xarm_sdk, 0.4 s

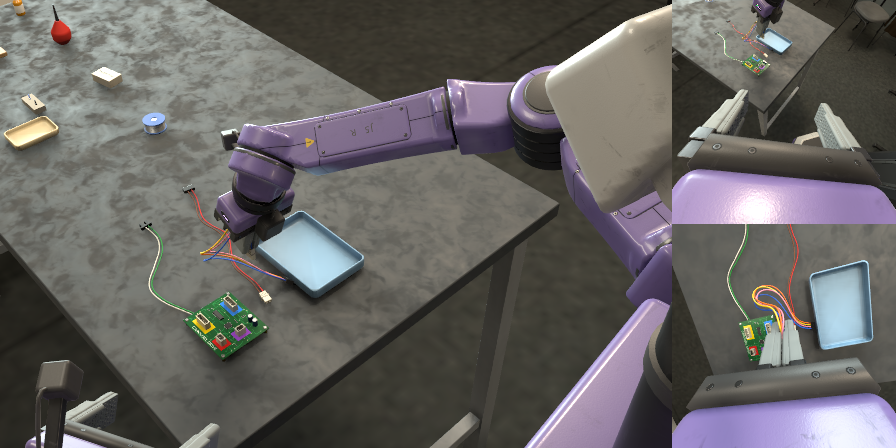R 673 -193 122, 36 -5 -93, -14 -99 0, 5. L 418 133 284, 32 -77 -55, -92 -39 -1, 94. Camera 26 303 888, 51 -53 -68, -74 -67 -2
right.set_servo_cartesian([673.3, -193.0, 121.7, -179.9, -21.6, -8.3])
right.set_gripper_position(49)
left.set_servo_cartesian([418.4, 132.7, 284.0, -179.5, -56.3, -67.7])
left.set_gripper_position(850)

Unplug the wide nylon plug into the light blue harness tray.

right.set_servo_cartesian([650.7, -297.5, 111.3, -180.0, -21.3, -16.7])
right.set_gripper_position(0)
left.set_servo_cartesian([418.3, 132.1, 284.2, -179.4, -56.3, -67.7])
